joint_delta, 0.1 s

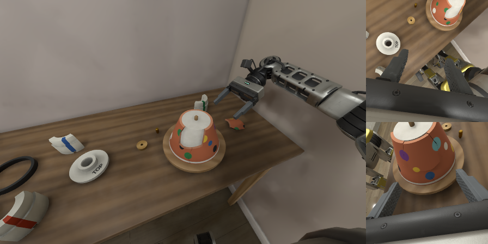R joints 69 52 -64 68 -48 98 -88, 460 -237 142, -29 79 -54, 95 32 -5, 95. L joints 103 68 -33 123 -48 108 36, 256 221 400, 31 -44 -84, -66 -73 14, 63. Torso joints 413. Base. Head -10 44. Camera 121 -14 430, 71 -13 -69, -17 -98 0

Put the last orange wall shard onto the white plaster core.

R533520486529439488546500 L503497499494501505500500 B500500500 E500500
